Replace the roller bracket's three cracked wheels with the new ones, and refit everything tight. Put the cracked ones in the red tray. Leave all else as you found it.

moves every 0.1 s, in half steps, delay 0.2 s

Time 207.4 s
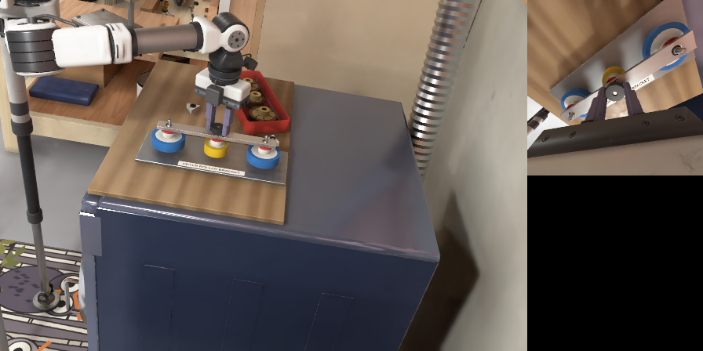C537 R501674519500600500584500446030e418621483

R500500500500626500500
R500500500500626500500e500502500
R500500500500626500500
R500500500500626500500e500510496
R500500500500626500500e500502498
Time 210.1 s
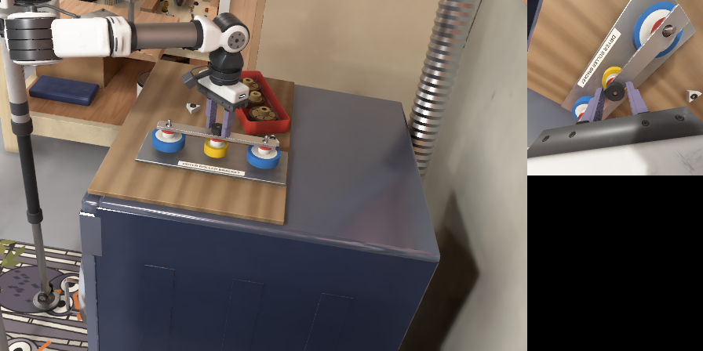C537 R501675519500600500424500565039e417617484

R500500500500380500500
R500502500500374500500
R500502500500372498500
R500500500500372498500
R500500500500372500500
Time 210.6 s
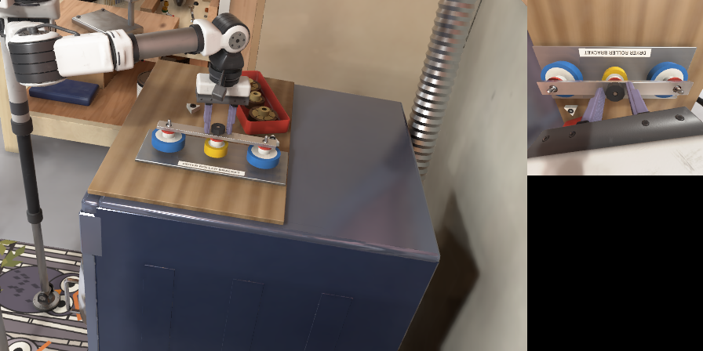C537 R501675519500600500403500474039e419625482

R500500500500372500500
R500500500500374500500
R500500498500374500500e502504500
R500500500500372500500
R500500500500372500500
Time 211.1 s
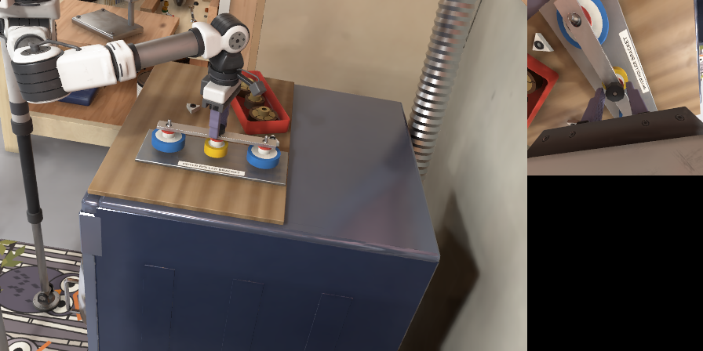C537 R501675519500600500479500402039e420632480

R500500502500386500500e496494500
R500500500500414500500
R500500500500446500462e496488502
R500500500500474500500
hold
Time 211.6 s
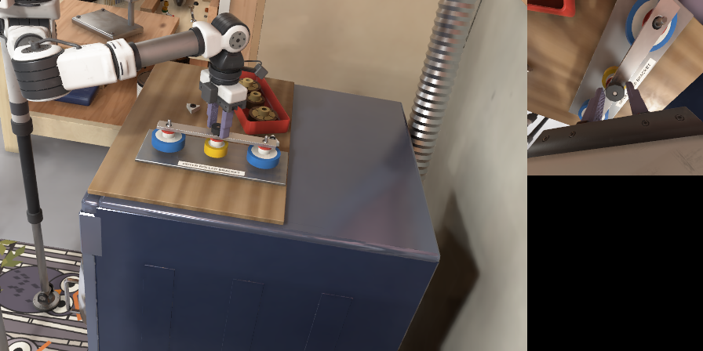C537 R501675519500600500566500425039e420631481

hold
hold
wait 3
R500500500500528500500
R500500500500558500500
R500500500500590500500
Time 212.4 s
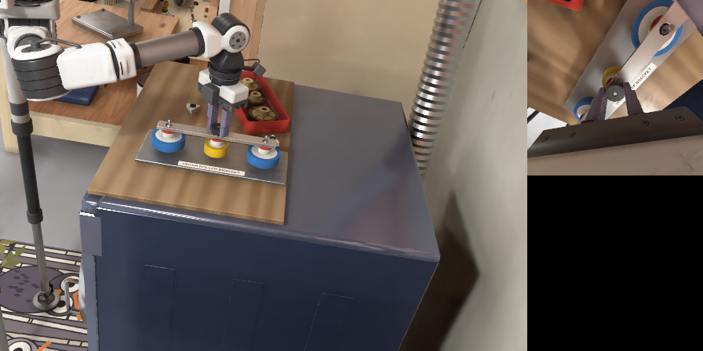C537 R501675519500600500571500429030e420631481

R500500500500606500500
R500500500500616500500
R500500500500616500500
R500500500500618500500
R500500500498618500500
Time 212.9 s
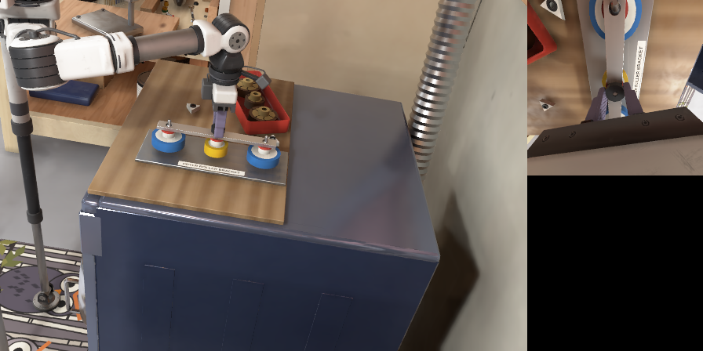C537 R501675519500600500504500400030e419626482

R500500500500618500500e500492502
R500500500500616500500e500500500
R500500500500610500500e502502500
R500500500500602500500e502506498
R500500500500586500500
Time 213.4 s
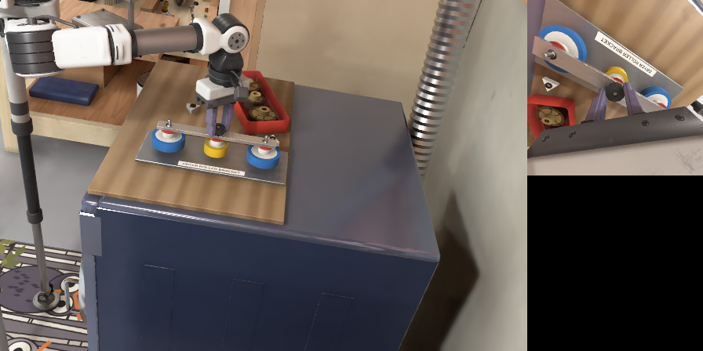C537 R501675519500600500417500444030e418621483

R500500500500568500500
R500500500500550500500
R500500500500534500500
R500500500500518500500
hold
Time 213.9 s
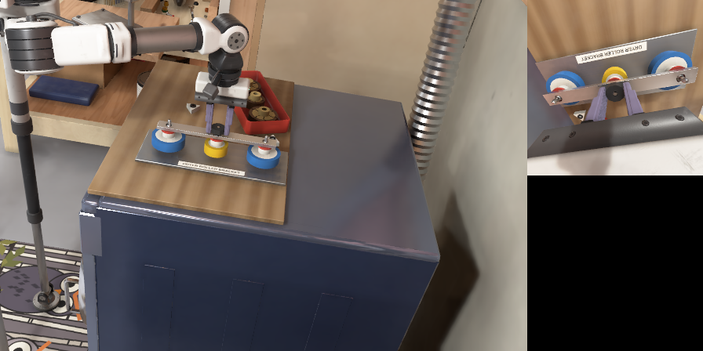C537 R501675519500600500400500508030e418620483

R500500500500506500500
hold
hold
R500500500500506500513
hold
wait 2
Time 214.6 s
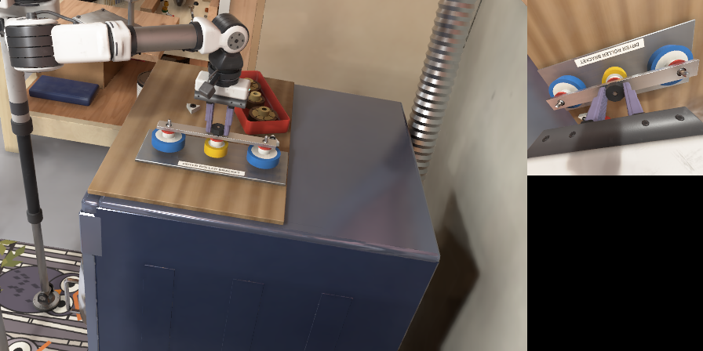C537 R501675519500600500401500514030e418619483

hold
hold
hold
hold
R500478500
R500460502500498500500
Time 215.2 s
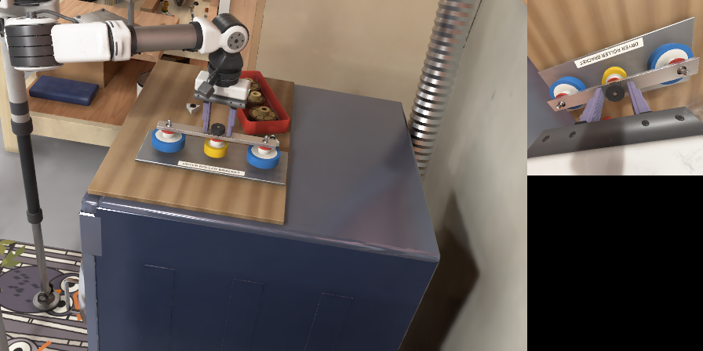C537 R501675519500600500401500517043e417619483

R496454514500492500500e502488506
R489468532500478500500
R478488561500448500500
R469506589500420500500
R463520603500402500500
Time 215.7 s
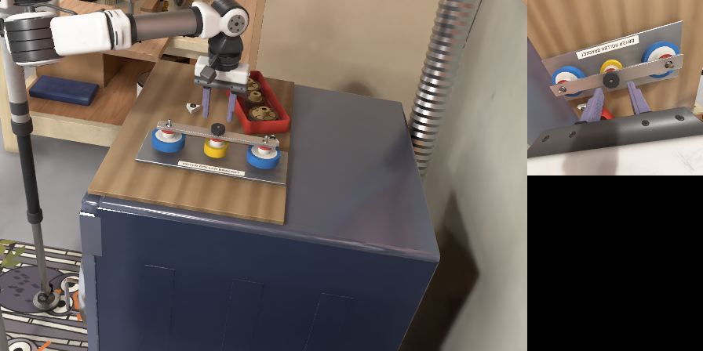C537 R500667523500600500400500506043e418617484

R463528605500398500500
R465534605500396500500
R465538605500396500500e552542510
R465544603500396500500
R467548595500402500500
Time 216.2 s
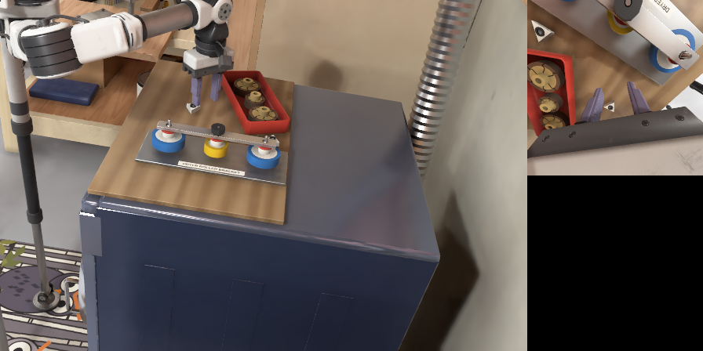C537 R491673549500600500430500429043e424622485

R472548577500422500500
R480544555500446500500
R489532530500472500500
R498518510
R500510500
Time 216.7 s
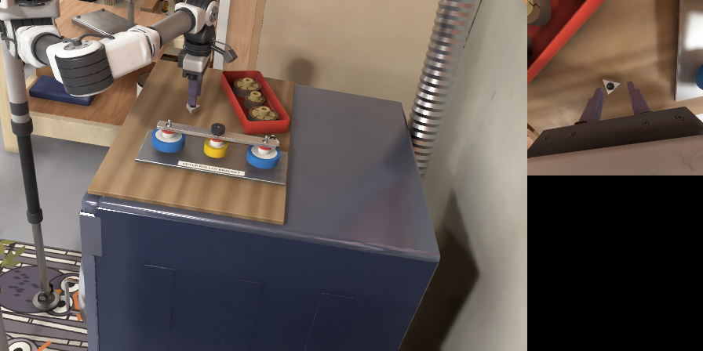C537 R484684568500600500490500401043e437631489

R500506498
hold
hold
R500500500
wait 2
R500514500
R500528500
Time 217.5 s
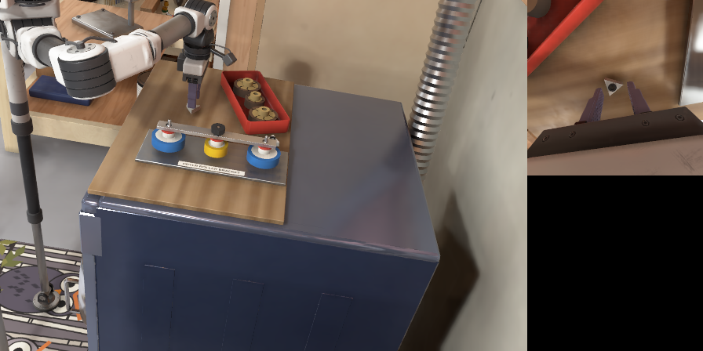C537 R483687568500600500491500400043e438632490

R500532500
R500526500
R500514500
hold
hold
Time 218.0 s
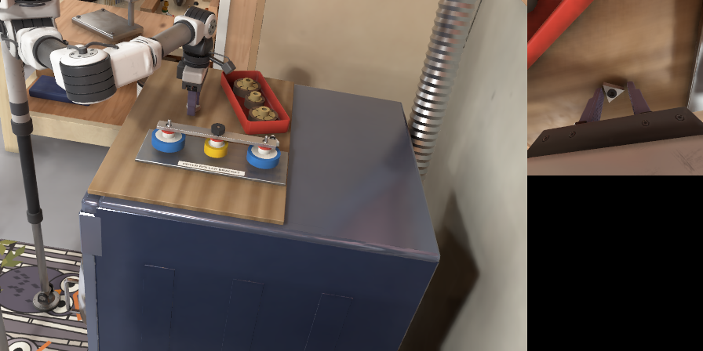C537 R483692568500600500491500400043e438635489

R500500500500500500460
R500500500500500500460
R500500500500500500460
hold
R500500500500500500462
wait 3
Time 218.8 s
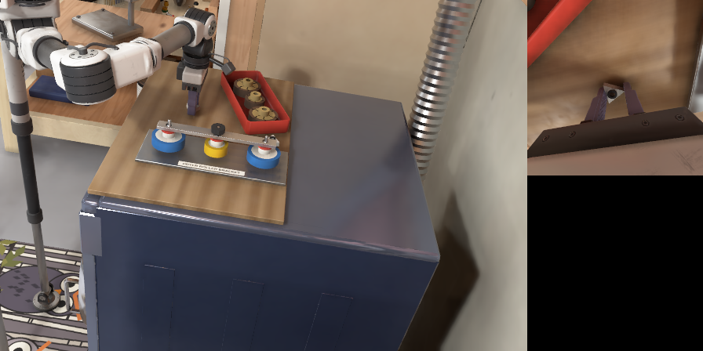C537 R483693568500600500491500400030e438635489

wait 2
R500482498
R498462490
R493446464e467486481
R486442434
R481442411
R479444401
R479448397
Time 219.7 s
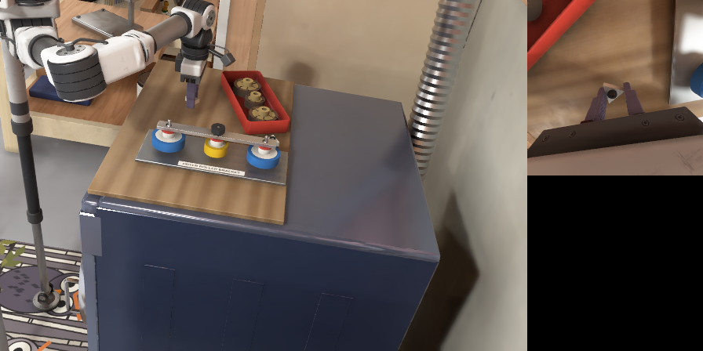C537 R482683562501600500491500400030e432632486

R479452395e409482471
R479456393e407472479
R479460395e412476485
R481470405e424486490
R484484421e436476498
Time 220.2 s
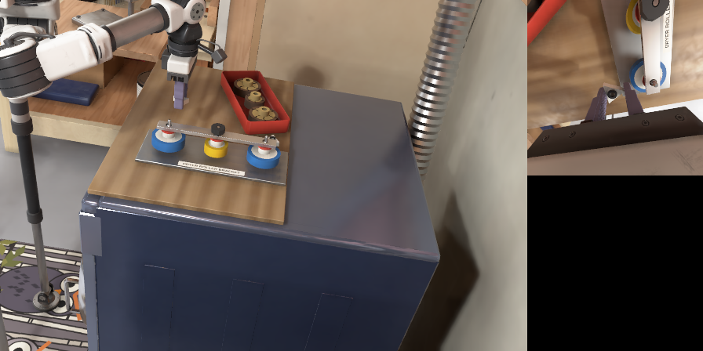C537 R477670536501600500491500400030e409628478

R492512452e458486499
R497536480e482502497
R500548498
R500540500
R500524502
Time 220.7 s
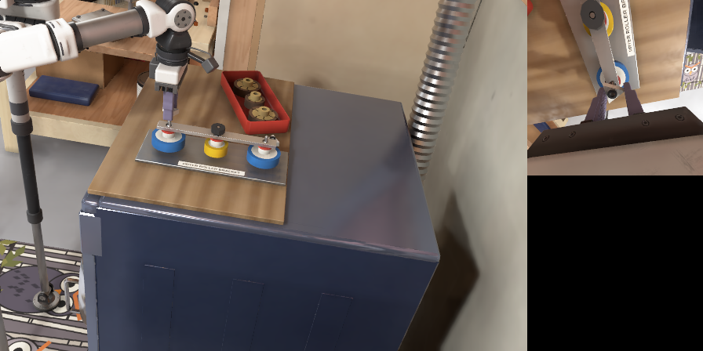C537 R474670520500600500492500400030e396626476

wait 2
R500502500
hold
R500506500
R500514500
R500522500
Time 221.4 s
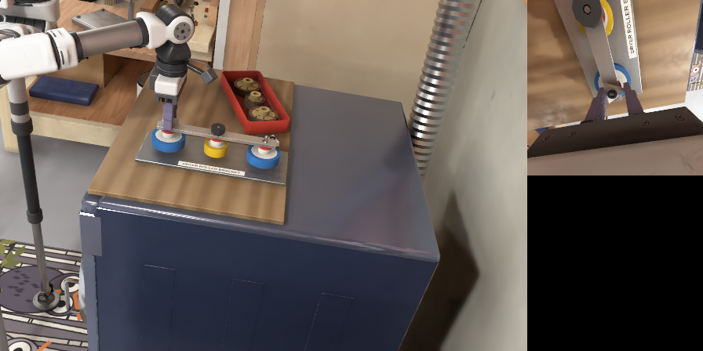C537 R474675520501600500491500400030e395628475

R500530500
R500532500
hold
R500526500
R500514500
R500504500
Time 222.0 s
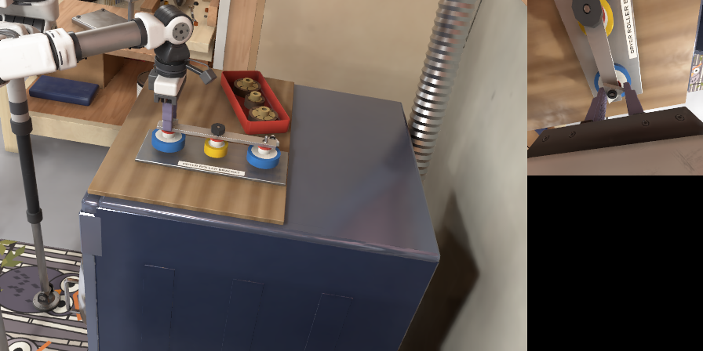C537 R474675520502600500491500400030e395628475

R500498500
R500496500
hold
hold
R500500500500500500500
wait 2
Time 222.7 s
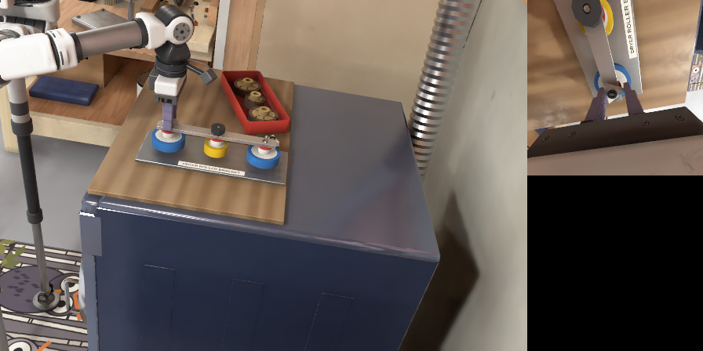C537 R474675520501600500491500400030e395628475

hold
R500500500500500500513
hold
hold
hold
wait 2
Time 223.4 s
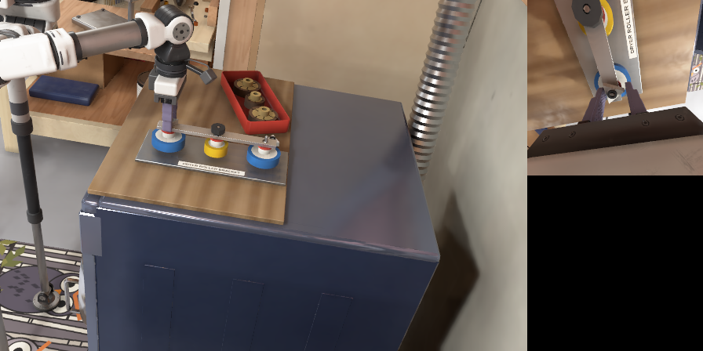C537 R474675520501600500491500400043e395628475

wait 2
R500478500500500502500
R502456500
R516450504500504502500
R534462511500510500500
R563482522500526500500
R589498533500542500500
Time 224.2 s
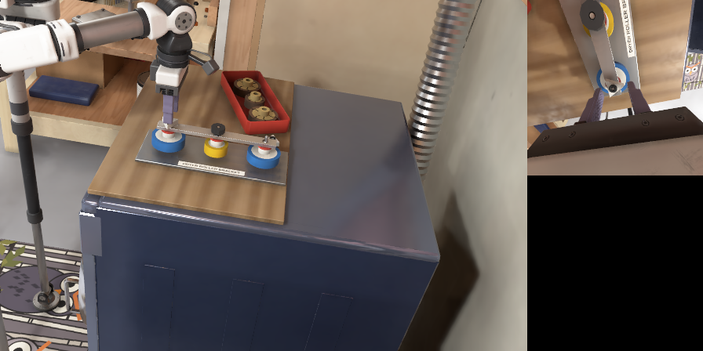C537 R475668520500600500491500400043e397624476

R605510539500552500500
R609516541500554500500
R609522539500556500500
R609526539500556500500
R607532539500556498500
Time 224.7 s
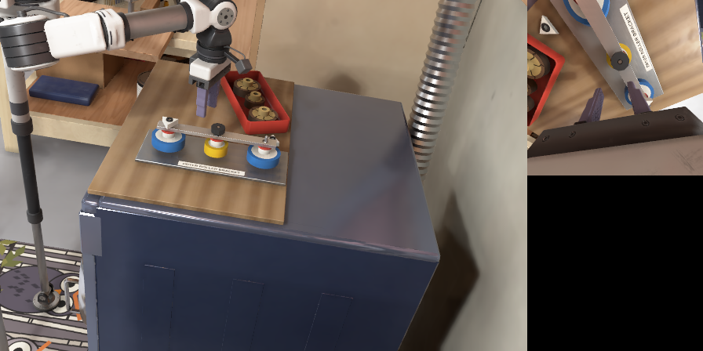C537 R496668528499600500457500409043e418618484

R607538539500554498500
R603544537500554498500
R597552535500552500500
R573556526498542500500
R549554518498528498500
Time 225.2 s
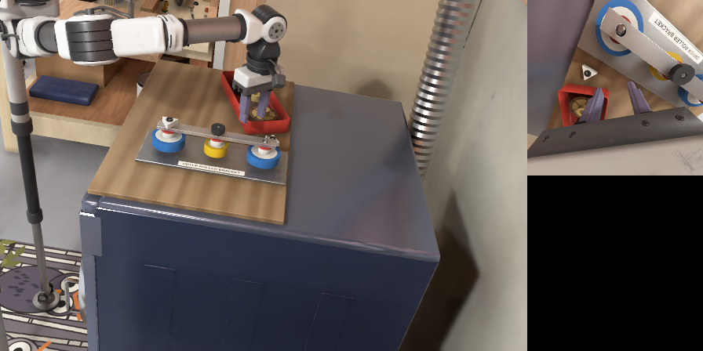C537 R523675538500600500421500439043e442619497

R524538507
R508522502500504498500
R500510500
R500508500
hold
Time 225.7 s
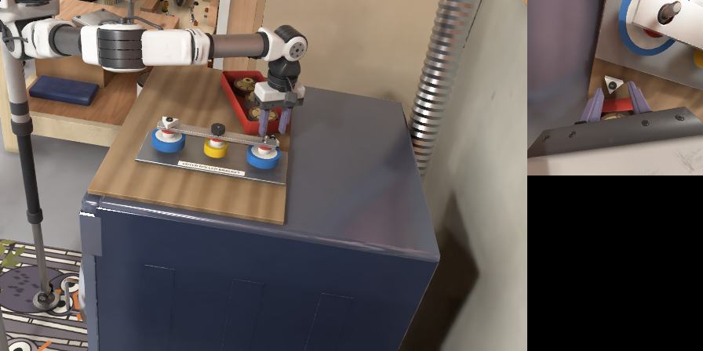C537 R534686542500600500409500458043e452625504

hold
hold
R500514500
R500528500
R498532500
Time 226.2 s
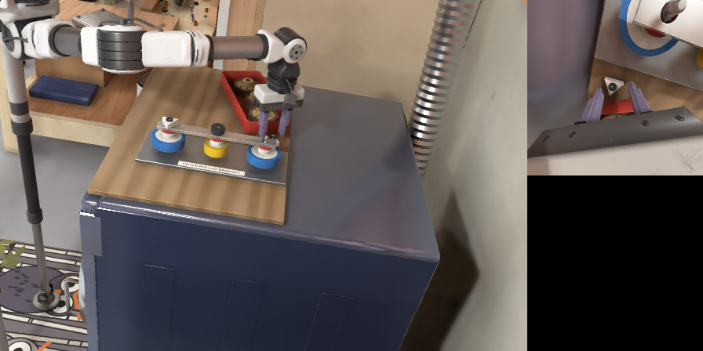C537 R534687542500600500409500458043e452625504

R500524502
R500514502
R500506500
hold
R500500498500500500460
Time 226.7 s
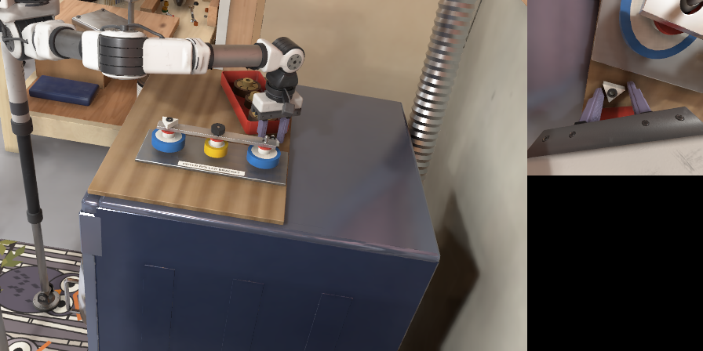C537 R534692542500600500409500458043e452628504

R500500500500500500460
R500500500500500500460
hold
hold
R500500500500500500469
hold
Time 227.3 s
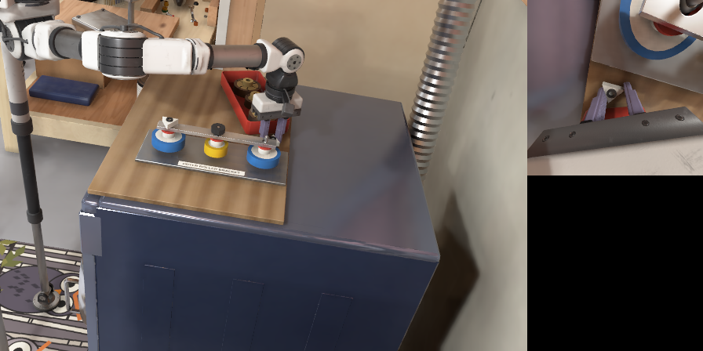C537 R534693542500600500409500458031e452628503

hold
R500482500
R500460498500496500500
R497432484500470500500
R493420466500442500500
R488418442500420500500
R484426425502412502500
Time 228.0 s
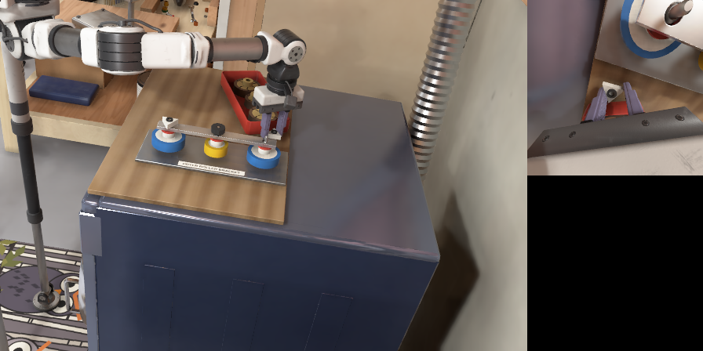C537 R534685541500600500413500451030e451625504

R481438415500408502500
R481450413500410500500
R484470423500428500500
R488490440500450500500
R493520468500474500500
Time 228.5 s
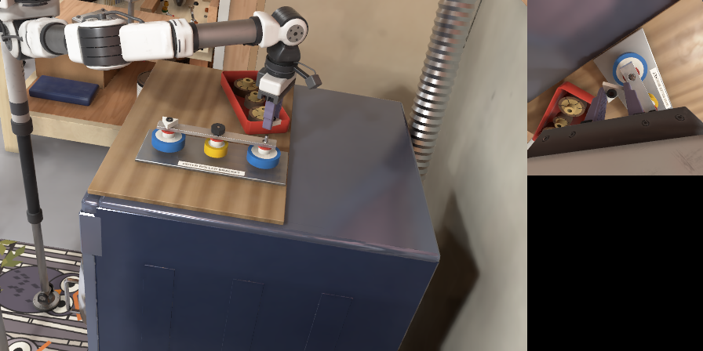C537 R530668523500600500468500405030e444621498

R496540490
R500546500
R500538500
R500520500
R500508500
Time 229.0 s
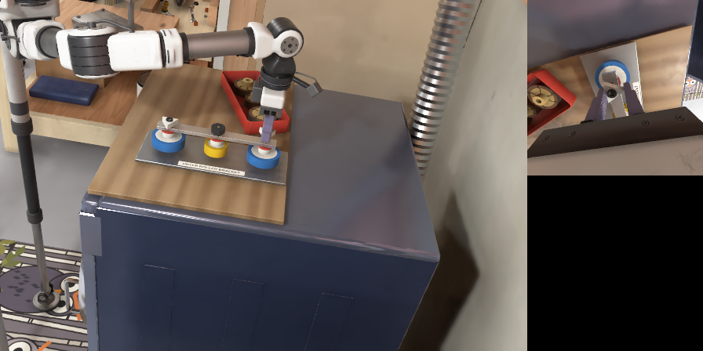C537 R528672515500600500491500400030e441625494

hold
hold
R500510500
R500518500
R500526500
R500532500
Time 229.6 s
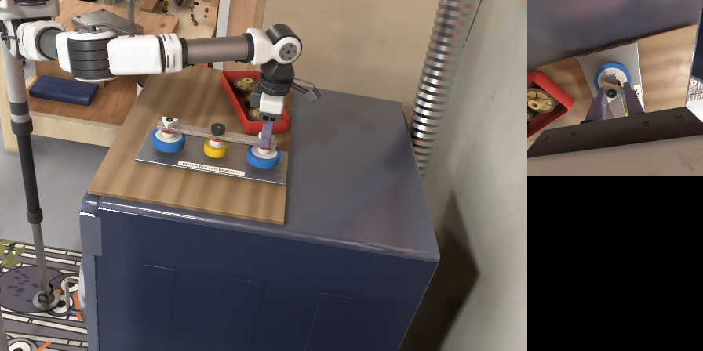C537 R528675515501600500491500400030e441626494

R500534500
R500530498
R500520498
R500508498
R500500500
R500496500
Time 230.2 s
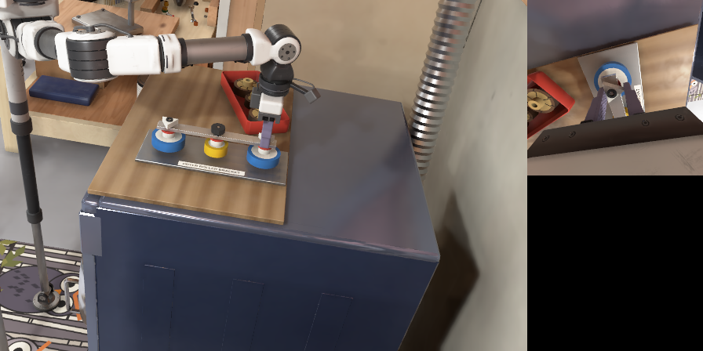C537 R529675516501600500491500400030e441626494

hold
hold
R500496498500500500513
hold
hold
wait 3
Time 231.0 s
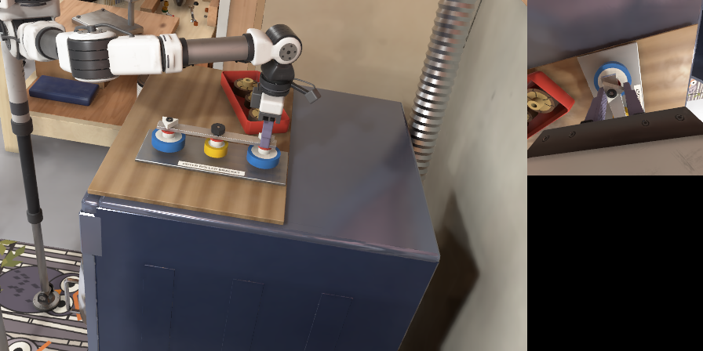C537 R529675515501600500491500400030e440626494

R500500502
hold
hold
hold
R500482500
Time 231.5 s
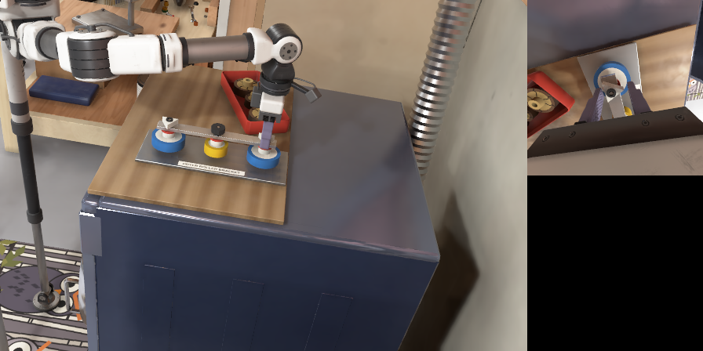C537 R529674515500600500491500400043e441626494

R500462500500500500540
R492432504500500500540e500476510
R482418505500500502540
R462412511500500500540
R443420518500500500540
R425434524500500500540
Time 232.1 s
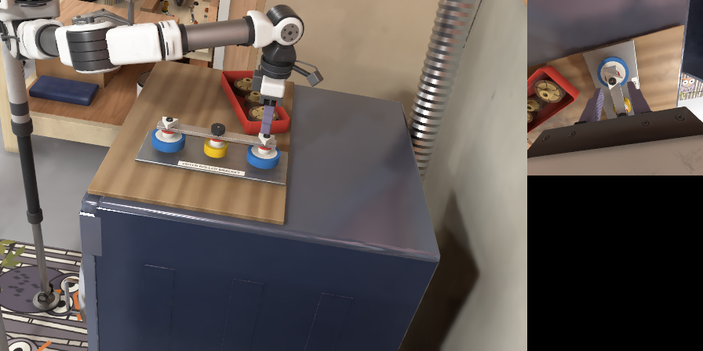C537 R527663516500600500491500400043e440621495

R421450526500500500540
R433468522
R451480516
R476492509
hold
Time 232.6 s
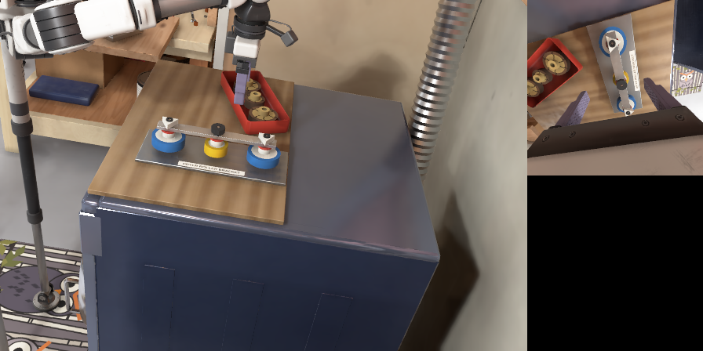C537 R510648521501600500491500400105e427612492

hold
hold
hold
hold
hold
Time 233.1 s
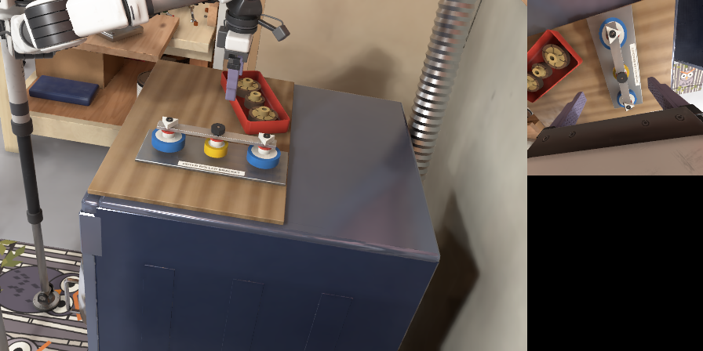C537 R507647522500600500491500400110e425611491

hold
hold
hold
hold
hold
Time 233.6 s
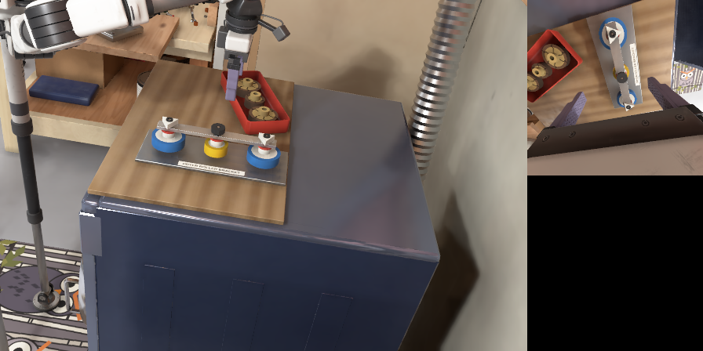C537 R507647522500600500491500400110e425611491

hold
hold
hold
hold
hold
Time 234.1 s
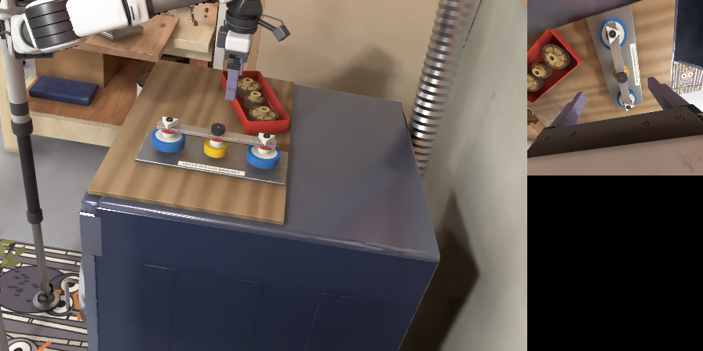C537 R507647522500600500491500400110e425611491

done
